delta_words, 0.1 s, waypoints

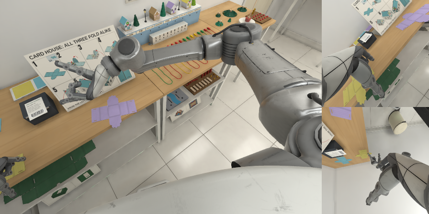R -303 339 311, -99 -15 -5, -7 74 -67, 71, tips 9 -10 133, 17 108 136, 7 47 80, -11 43 72. L -504 569 89, 0 100 0, 29 0 -96, 73, tips 9 10 133, 16 -110 135, 7 -47 80, -11 -43 71. Base. Head -17 56. Camera 1461, 0 83 56, 100 0 0

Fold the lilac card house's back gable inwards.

R left 39 down 27 away 54 tipnear 38 cw 26 tipright 4 open 1t500500500i500505499m500500501r500500500 L left 1 down 1 tipaway 0 open 1t500500500i501498500m500500500r500500499 B499499499 E503501
